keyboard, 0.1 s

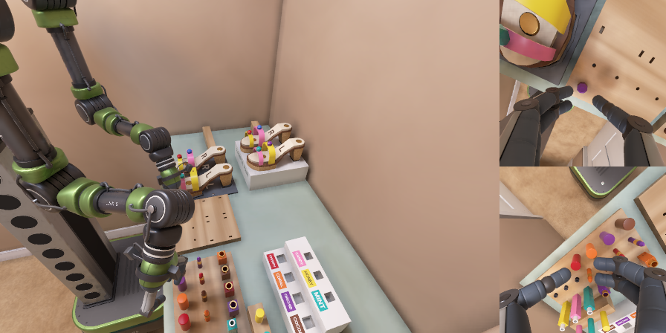R -163 591 236, 0 100 0, 32 0 95, 28, tips 0 -24 129, 12 22 130, -12 22 131. L -240 660 581, -1 100 1, 63 1 -78, 28, tips 0 23 146, 12 -22 147, -12 -22 146. Base. Camera 1539, 3 64 77, 100 -5 0

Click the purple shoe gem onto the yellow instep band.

-
